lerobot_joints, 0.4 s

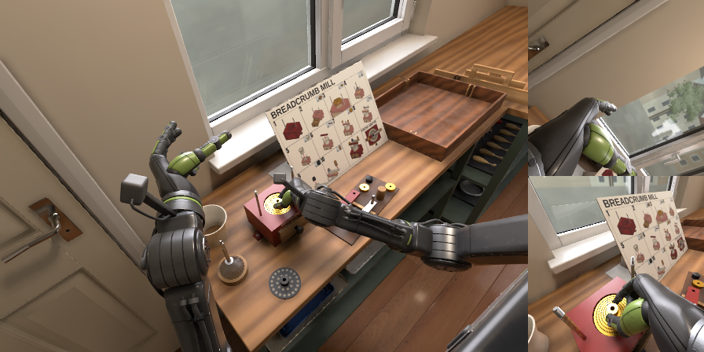R joints 30 1 -43 99 -21 -88 108, 564 -12 86, 54 40 -75, 59 -81 0, 8, tips 16 31 124, 16 63 125, 7 45 63, -11 43 56, -22 42 51. L joints 33 18 -1 128 34 -64 103, 529 148 416, 50 -86 14, -87 -49 10, 96, tips 15 12 123, 24 -105 124, 6 -106 125, -10 -40 68, -22 -38 62. Torso joints 425. Base. Camera 109 237 682, 66 -31 -69, -54 -83 -13
{"right_j1.pos": 30.5, "right_j2.pos": 1.2, "right_j3.pos": -43.1, "right_j4.pos": 98.6, "right_j5.pos": -21.3, "right_j6.pos": -88.3, "right_j7.pos": 107.6, "right_grip.pos": 8, "right_thumb_x.pos": 15.6, "right_thumb_y.pos": 31.4, "right_thumb_z.pos": 124.0, "right_index_x.pos": 15.7, "right_index_y.pos": 62.8, "right_index_z.pos": 125.1, "right_middle_x.pos": 6.7, "right_middle_y.pos": 45.4, "right_middle_z.pos": 62.7, "right_ring_x.pos": -10.5, "right_ring_y.pos": 43.1, "right_ring_z.pos": 55.8, "right_little_x.pos": -22.1, "right_little_y.pos": 41.7, "right_little_z.pos": 51.0, "left_j1.pos": 33.2, "left_j2.pos": 17.5, "left_j3.pos": -1.0, "left_j4.pos": 128.3, "left_j5.pos": 33.6, "left_j6.pos": -64.2, "left_j7.pos": 102.6, "left_grip.pos": 100, "left_thumb_x.pos": 15.1, "left_thumb_y.pos": 12.3, "left_thumb_z.pos": 123.0, "left_index_x.pos": 24.0, "left_index_y.pos": -105.3, "left_index_z.pos": 124.4, "left_middle_x.pos": 5.9, "left_middle_y.pos": -106.1, "left_middle_z.pos": 125.3, "left_ring_x.pos": -10.0, "left_ring_y.pos": -40.1, "left_ring_z.pos": 67.8, "left_little_x.pos": -21.6, "left_little_y.pos": -38.4, "left_little_z.pos": 62.0, "t1.pos": 425.3, "forward.pos": 0.0, "left.pos": 0.0, "turn_left.pos": 0.0}

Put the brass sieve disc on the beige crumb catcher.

{"right_j1.pos": 30.4, "right_j2.pos": 1.3, "right_j3.pos": -43.1, "right_j4.pos": 98.8, "right_j5.pos": -21.3, "right_j6.pos": -88.4, "right_j7.pos": 107.6, "right_grip.pos": 12, "right_thumb_x.pos": 15.7, "right_thumb_y.pos": 27.8, "right_thumb_z.pos": 124.1, "right_index_x.pos": 15.7, "right_index_y.pos": 66.0, "right_index_z.pos": 125.1, "right_middle_x.pos": 6.7, "right_middle_y.pos": 45.4, "right_middle_z.pos": 62.7, "right_ring_x.pos": -10.3, "right_ring_y.pos": 43.2, "right_ring_z.pos": 56.2, "right_little_x.pos": -21.6, "right_little_y.pos": 41.6, "right_little_z.pos": 50.9, "left_j1.pos": 32.0, "left_j2.pos": 25.7, "left_j3.pos": 0.5, "left_j4.pos": 123.3, "left_j5.pos": 52.6, "left_j6.pos": -58.8, "left_j7.pos": 90.6, "left_grip.pos": 72, "left_thumb_x.pos": 15.2, "left_thumb_y.pos": -6.5, "left_thumb_z.pos": 124.5, "left_index_x.pos": 23.9, "left_index_y.pos": -85.4, "left_index_z.pos": 125.5, "left_middle_x.pos": 5.9, "left_middle_y.pos": -88.0, "left_middle_z.pos": 125.4, "left_ring_x.pos": -10.2, "left_ring_y.pos": -40.4, "left_ring_z.pos": 66.1, "left_little_x.pos": -21.6, "left_little_y.pos": -39.4, "left_little_z.pos": 59.9, "t1.pos": 425.3, "forward.pos": 0.0, "left.pos": 0.0, "turn_left.pos": 0.0}
